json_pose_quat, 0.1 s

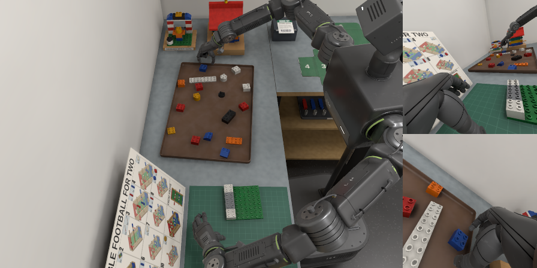R 473 -586 57, 0 0 -100, 90 -44 0, 33, tips 13 8 104, 12 70 105, 6 37 62, -8 34 56, -18 33 50. L 577 228 66, -28 -51 -81, -56 78 -30, 81, tips 13 10 103, 18 -89 104, 3 -90 105, -11 -90 102, -24 -88 86. Base. Camera 626 634 1093, -5 -61 -79, -99 14 -5
{"right": {"position": [0.473, -0.586, 0.057], "rotation": [0.001, 0.849, 0.529, 0.000], "gripper": 0.033, "thumb": [0.013, 0.008, 0.104], "index": [0.012, 0.070, 0.105], "middle": [0.006, 0.037, 0.062], "ring": [-0.008, 0.034, 0.056], "little": [-0.018, 0.033, 0.050]}, "left": {"position": [0.577, 0.228, 0.066], "rotation": [0.213, 0.253, -0.918, 0.219], "gripper": 0.081, "thumb": [0.013, 0.010, 0.103], "index": [0.018, -0.089, 0.104], "middle": [0.003, -0.090, 0.105], "ring": [-0.011, -0.090, 0.102], "little": [-0.024, -0.088, 0.086]}, "base": [0.000, 0.000, 0.000]}

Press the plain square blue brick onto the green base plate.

{"right": {"position": [0.482, -0.591, 0.044], "gripper": 0.029, "thumb": [0.013, 0.012, 0.104], "index": [0.012, 0.067, 0.105], "little": [-0.018, 0.032, 0.050]}, "left": {"position": [0.577, 0.227, 0.066]}}
